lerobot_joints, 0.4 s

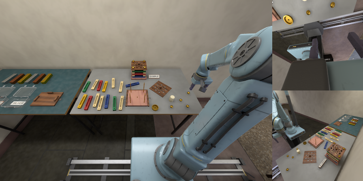R joints 36 13 10 114 -20 63 -41, 426 -188 271, 0 0 -100, 0 -100 0, 72. Torso joints 507. Base. Camera 18 183 712, 66 0 -75, 0 -100 0
{"j1.pos": 35.9, "j2.pos": 13.0, "j3.pos": 10.4, "j4.pos": 113.6, "j5.pos": -19.8, "j6.pos": 62.8, "j7.pos": -41.1, "grip.pos": 100, "t1.pos": 506.6, "forward.pos": 0.0, "left.pos": 0.0, "turn_left.pos": 0.0}

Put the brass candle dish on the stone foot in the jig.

{"j1.pos": 35.9, "j2.pos": 13.0, "j3.pos": 10.4, "j4.pos": 113.6, "j5.pos": -19.8, "j6.pos": 62.8, "j7.pos": -41.1, "grip.pos": 100, "t1.pos": 506.6, "forward.pos": -0.2, "left.pos": 94.1, "turn_left.pos": 0.2}
